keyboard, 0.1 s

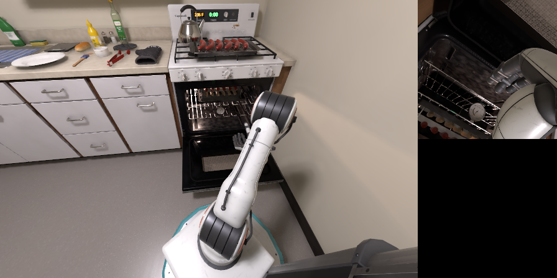R 240 681 747, -11 -27 96, -4 96 27, 114, tips 21 5 176, 30 145 178, 6 137 178, -18 150 173, -39 130 154. Base. Head -40 46. Camera 1253, 0 72 70, 100 0 0

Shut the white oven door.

> d9 f9 s20 k1 x3 index 0 -1 -1 ring 0 -1 0
